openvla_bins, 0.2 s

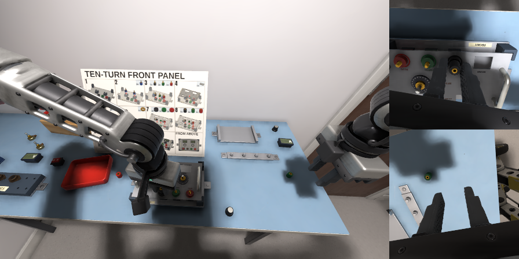R 311 113 370, 0 70 72, -6 72 -69, 30. L -93 165 410, -1 70 72, -97 -18 17, 20. Base. Head 0 46. Camera 474, 0 -70 -72

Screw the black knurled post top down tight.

128 128 128 128 128 128 70 128 128 128 128 64 63 47 128 128 128 128 128
